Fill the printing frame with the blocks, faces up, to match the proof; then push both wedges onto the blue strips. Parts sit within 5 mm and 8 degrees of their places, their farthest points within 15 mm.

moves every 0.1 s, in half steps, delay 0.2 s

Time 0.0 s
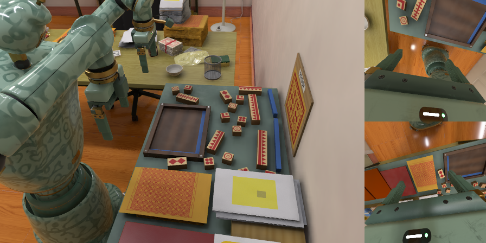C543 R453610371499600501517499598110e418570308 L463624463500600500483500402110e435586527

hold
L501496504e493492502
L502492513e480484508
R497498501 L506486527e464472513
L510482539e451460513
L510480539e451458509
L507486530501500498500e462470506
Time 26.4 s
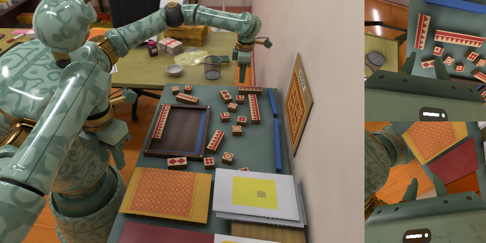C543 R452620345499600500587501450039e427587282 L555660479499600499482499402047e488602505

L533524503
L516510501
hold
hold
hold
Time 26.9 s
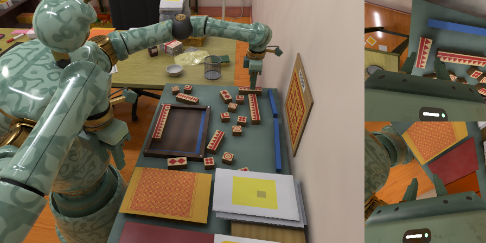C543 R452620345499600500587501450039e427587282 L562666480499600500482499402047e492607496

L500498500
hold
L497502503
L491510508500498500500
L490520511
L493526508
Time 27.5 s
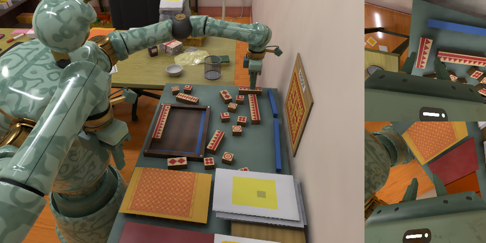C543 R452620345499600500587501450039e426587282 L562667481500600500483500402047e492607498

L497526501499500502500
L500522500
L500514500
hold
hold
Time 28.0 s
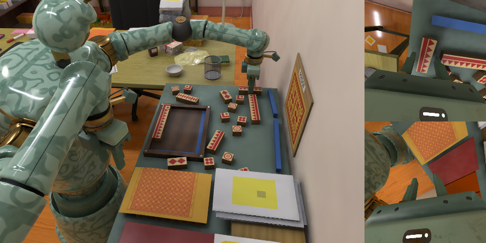C543 R452620345499600500587501450039e426587282 L561673482499600500483499401047e492610498

L498498499501500498460
L498500499500500500460
L498500499500500500460
L500500500500500500490
L500500500500500500490
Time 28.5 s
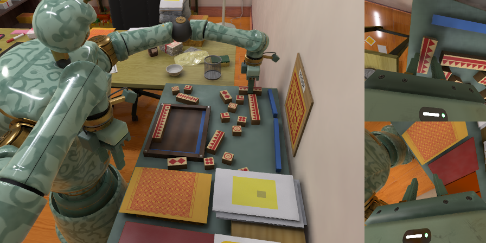C543 R452620345499600500587501450039e426587282 L561673482499600500483500401030e492610499

L500500500500500500490
L498500499
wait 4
L500488500
L496474499
L481460494e489468520
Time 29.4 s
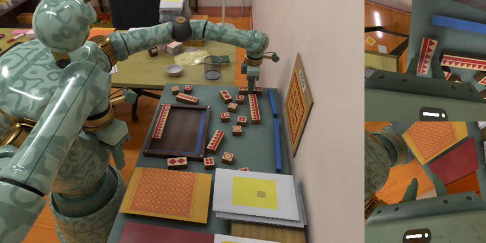C543 R452620345499600500587501450039e427587281 L561673482499600500483500401030e492610499

L458454486
L429462474499500502500
L405476464
L389488459
L386492457
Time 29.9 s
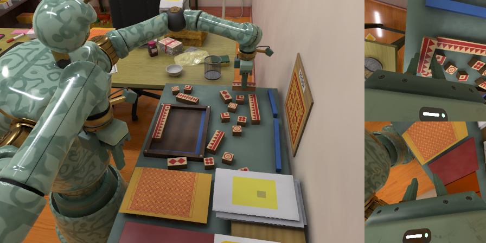C543 R452620345499600500587501450039e427587282 L548664476500600500483500401030e485601510

L386494457
L386494457
L386492456499500504500
L386492456
L388496458e485480512
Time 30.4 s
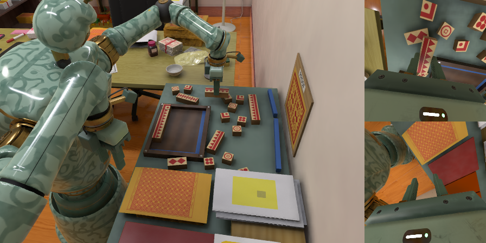C543 R452620345499600500587501450039e427587282 L519662464500600500483500401030e475598521

L389498459
L405498464
L424500470
L446502480
L465502486
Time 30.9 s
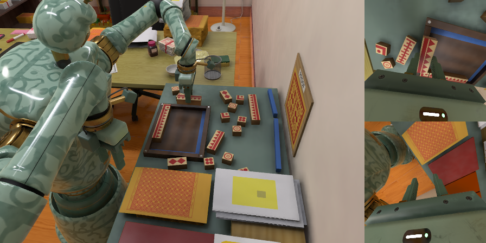C543 R452620345499600500587501450039e427587282 L494661454500600500483500401030e473594522

L481500494
hold
hold
hold
hold
hold
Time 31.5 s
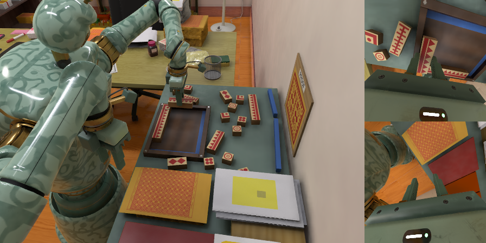C543 R452620345499600500587501450039e427587282 L489661452500600500483500402030e473593521

L503500499
hold
hold
hold
L503514499
L508530496501500498500
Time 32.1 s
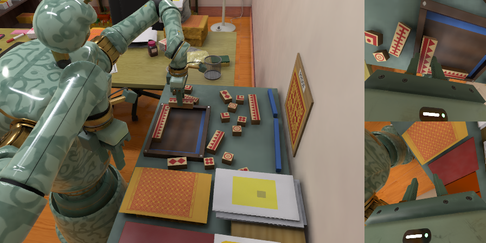C543 R452620345499600500587501450039e427587282 L489662452500600500483500402030e474593521

L508536496
L503532499
L497522501
L494512504
L494506504
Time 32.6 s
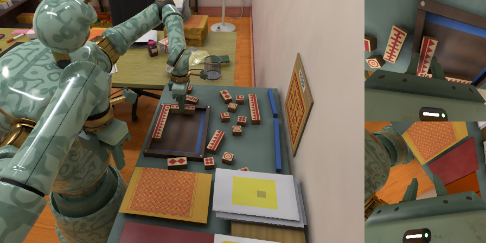C543 R452620345499600500587501450039e427587282 L491670452500600500483501401030e476597520

L497502503500500500510
L499500502500500500509
hold
hold
hold
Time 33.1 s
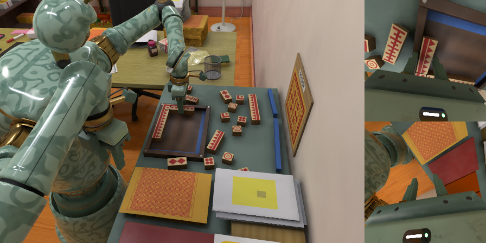C543 R452620345499600500587501450039e427587282 L490671452500600500483500401039e476598521

hold
L497486501
L497472503
L496470518500494500500
L494476538500490500500
L486484567500482500500
L481492589500476500500
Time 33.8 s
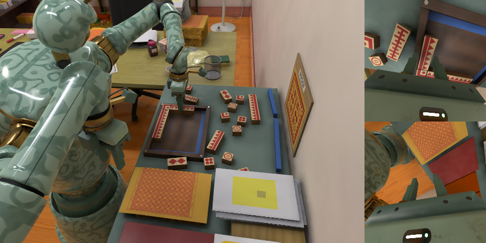C543 R452620345499600500587501450039e427587282 L490666455500600500485500401039e471597525

L480496599500474500500
L480500599500474500500
L482504585501478498500
L486506567502482501500
L489506547502488501500
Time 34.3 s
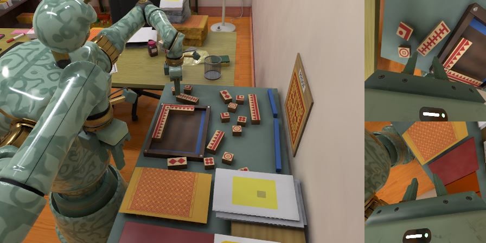C543 R452620345499600500587501450039e427587281 L485664479501600499507499400039e446610542

L492504531502492501500
L495502515
L498500506502498501500
hold
L500500500
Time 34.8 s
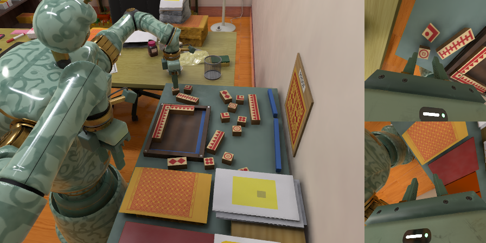C543 R452620345499600500587501450039e427587282 L482666488501600500515500401039e438615545

L500502500
L499518502
L499532504502500501500
L497532503
L497524501500500500500
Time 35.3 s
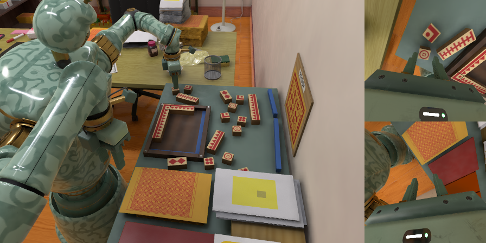C543 R452620345499600500587501450039e427587282 L482668488500600501515501401039e438616545

L497514501
hold
hold
L501498498500500500461
hold
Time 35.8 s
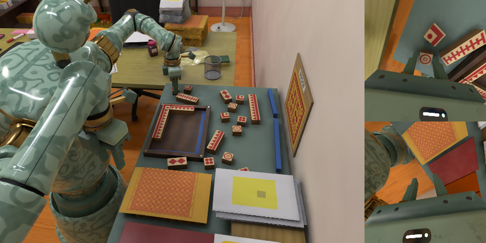C543 R452620345499600500587501450039e427587282 L482673489500600501515501401039e437616545

L500500500
hold
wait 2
L500490500
L500476500
L500458494
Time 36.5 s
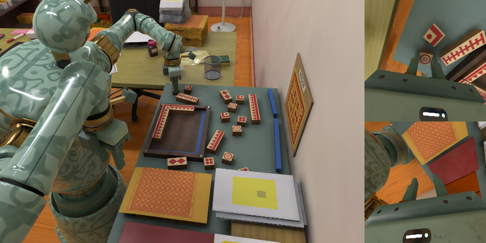C543 R452620345499600500587501450039e427587282 L482673489500600501515501401030e438616545

L502448482500504500500
L511460447500512500500
L516480415502518501500
L512490396501520503500
L505492392497522501500
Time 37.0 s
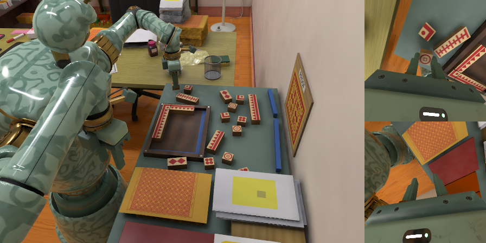C543 R452620345499600500587501450039e427587282 L484663481500600501510501400030e450607540

L494496392498522499500
L484500396498522499500e589454416
L480502409498520499500e570462422
L480502428497514501500
L482502452497510501500
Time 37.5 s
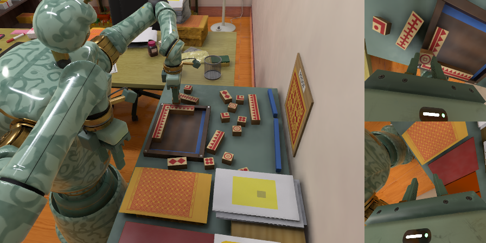C543 R452620345499600500587501450039e427587282 L484662453500600502490502401030e475594520

L489500469498506499500
L492500485500504500500
hold
hold
hold
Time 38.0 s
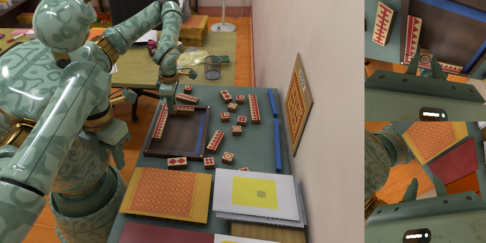C543 R452620345499600500587501450039e427587282 L481662443500600502483501401030e480592512

hold
L501514498498500499500
L501528496
L501532496498500499500
L499530497
L496522499
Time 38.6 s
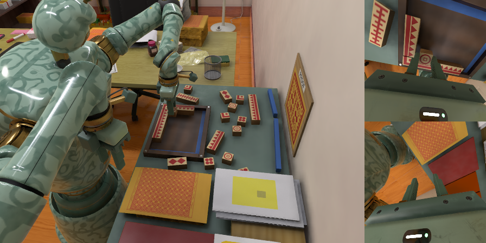C543 R452620345499600500587501450039e427587281 L481666442500600501483501401030e482595512

L496512501
L497504501
L496502501500500500510
L497500501500500500505
L497500501503500499500
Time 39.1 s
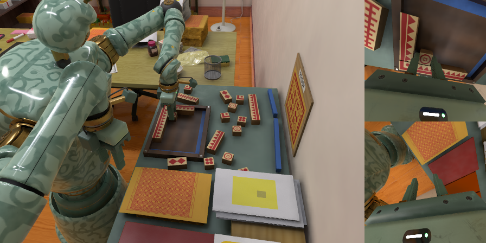C543 R452620345499600500587501450039e427587282 L481670442500600500483500401032e483597512

L499496502514500496500
L499492502527500494500
L502490501534498492500
L501492503534498494500
L503494511520500496500
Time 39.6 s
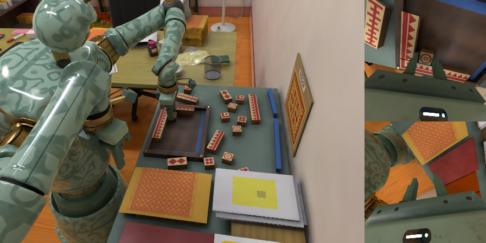C543 R452620345499600500587501450039e427587282 L481670442503599513483514402035e487590500

L502498520
L502500520
L502500513
L500498506
hold
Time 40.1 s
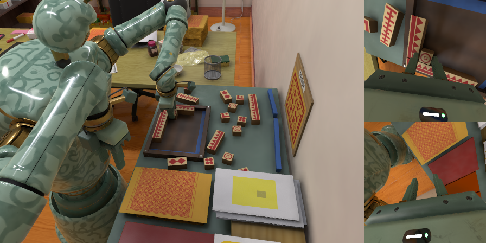C543 R452620345499600500587501450039e427587282 L481669446505597525484526405035e487588498

hold
hold
L499488496497500501500
L501476492493502502500
L522476491486518504500
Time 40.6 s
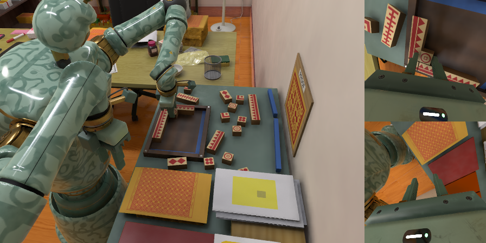C543 R452620345499600500587501450039e427587281 L481669446505597525484525405035e487587498

L547482491479538506512
L577484490478558509500
L596484486480574510500
L605490483482580509500
L607496483487582506500
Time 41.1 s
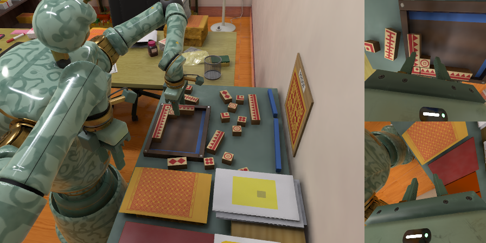C543 R452620345499600500587501450039e426587282 L494663444504600508453509412047e483595510

L608502486494584504500
L606506487500582500500
L590510488501570498500
L572510493501556496500
L551508494501538496500
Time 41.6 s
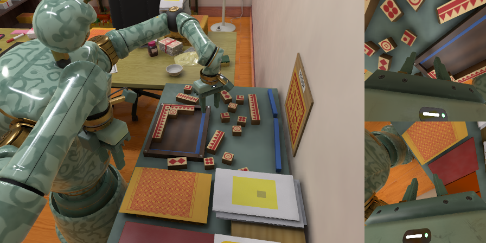C543 R452620345499600500587501450039e427587282 L521663440499600500406499467047e489606503

L532506494499524497500
L514502496499514497500
L504500499
hold
hold
